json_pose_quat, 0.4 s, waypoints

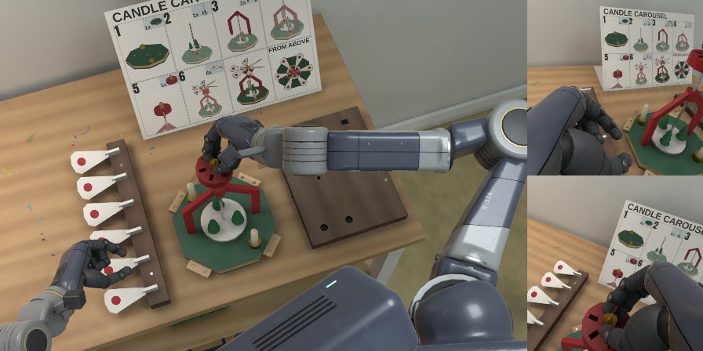R 498 -2 264, 1 44 -90, 100 7 4, 9, tips 15 35 124, 24 60 125, 6 59 125, -10 42 56, -22 42 51. L 407 202 182, 6 -71 -70, -100 1 -9, 8, tips 15 -31 124, 16 -63 125, 6 -44 75, -10 -40 66, -21 -39 60. Base. Camera -37 88 1307, 42 -14 -90, -32 -95 -1
{"right": {"position": [0.498, -0.002, 0.264], "rotation": [0.152, -0.661, -0.715, -0.170], "gripper": 0.009, "thumb": [0.015, 0.035, 0.124], "index": [0.024, 0.060, 0.125], "middle": [0.006, 0.059, 0.125], "ring": [-0.010, 0.042, 0.056], "little": [-0.022, 0.042, 0.051]}, "left": {"position": [0.407, 0.202, 0.182], "rotation": [0.244, 0.638, -0.666, 0.299], "gripper": 0.008, "thumb": [0.015, -0.031, 0.124], "index": [0.016, -0.063, 0.125], "middle": [0.006, -0.044, 0.075], "ring": [-0.010, -0.040, 0.066], "little": [-0.021, -0.039, 0.060]}, "base": [0.000, 0.000, 0.000]}

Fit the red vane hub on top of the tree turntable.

{"right": {"position": [0.495, -0.002, 0.261], "rotation": [0.145, -0.659, -0.720, -0.163], "gripper": 0.000, "thumb": [0.016, 0.044, 0.121], "index": [0.023, 0.055, 0.124], "middle": [0.006, 0.055, 0.124], "ring": [-0.010, 0.043, 0.056]}, "left": {"index": [0.014, -0.063, 0.126], "ring": [-0.010, -0.040, 0.065]}}
